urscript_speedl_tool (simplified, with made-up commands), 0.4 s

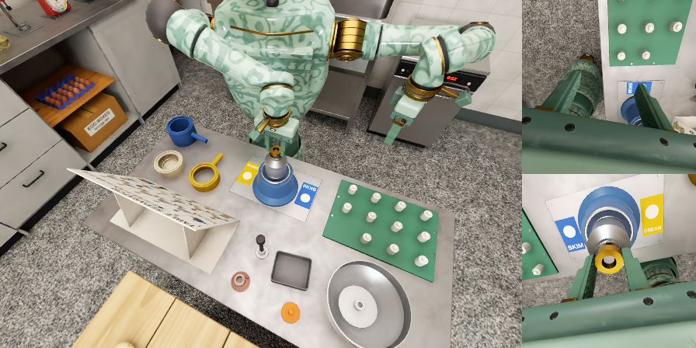R 25 550 470, 1 100 1, -90 0 44, 35. L 345 476 460, 0 100 0, -65 0 -76, 73. Base. Camera 758, -3 82 57, 100 4 0

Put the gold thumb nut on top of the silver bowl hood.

right: speedl(in_tool([-0.001, -0.001, 0.000, 0.00, -0.01, 0.49]), a=5)
right: rq_move(196)
left: speedl(in_tool([0.000, 0.000, 0.000, 0.00, 0.00, 0.00]), a=5)
left: rq_move(85)
set_base([0.000, 0.000, 0.000])
